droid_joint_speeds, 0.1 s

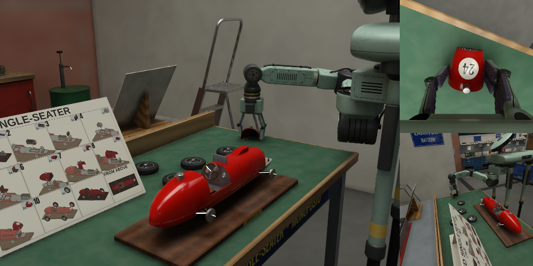R joints 73 100 -82 107 101 -95 -73, 679 -151 21, 0 -1 -100, -95 -32 0, 74. Torso joints 607. Base. Camera -127 1238 508, 58 -76 -29, -80 -61 -1

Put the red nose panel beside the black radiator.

[-0.01, 0.10, 0.15, 0.12, 0.15, -0.09, 0.20, 0.47, 0.002, 0.000, 0.000, 0.00]
